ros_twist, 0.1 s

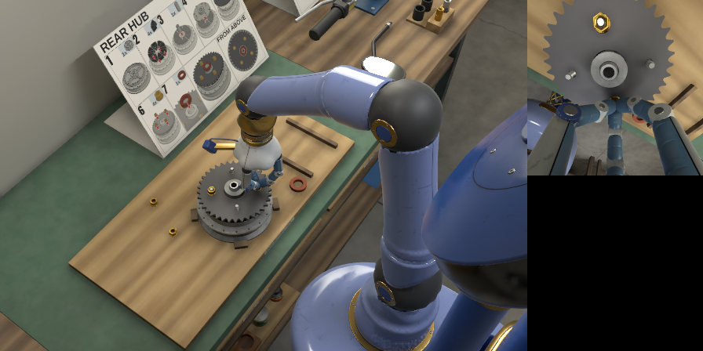R 422 -43 113, 0 -1 -100, 16 -99 1, 1, tips 0 -7 143, 8 4 144, -8 4 145. Camera -63 538 1157, 37 -46 -80, -77 -63 0

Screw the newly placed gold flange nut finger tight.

twist: {linear: {x: 0.002, y: -0.003, z: 0.000}, angular: {x: -0.01, y: -0.01, z: -0.28}}
gripper: {position: 0.017}
thumb: {thumb_x: 0.000, thumb_y: 0.000, thumb_z: 0.000}
index: {index_x: 0.000, index_y: 0.000, index_z: 0.000}
middle: {middle_x: 0.000, middle_y: 0.000, middle_z: 0.000}
